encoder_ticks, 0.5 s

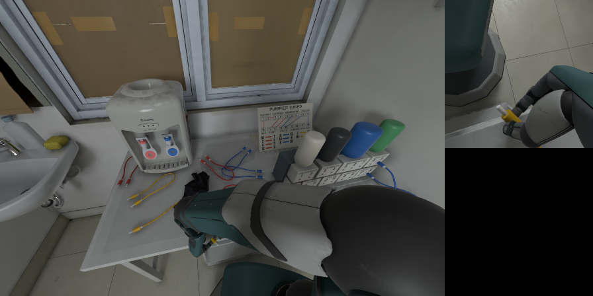R joints -69 6 133 47 -79, 194 263 781, 48 -39 -79, -70 38 -61, 2, tips 15 34 124, 16 57 125, 6 45 62. Torso joints 437. Base. Camera 22 190 1397, 73 15 -66, 20 -98 0
1265,2116,3556,2578,1150,2,15,34,124,16,57,125,6,45,62,437,0,0,2048

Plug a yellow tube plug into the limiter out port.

1263,2117,3599,2544,1133,0,19,62,111,22,30,111,6,45,62,437,0,0,2048
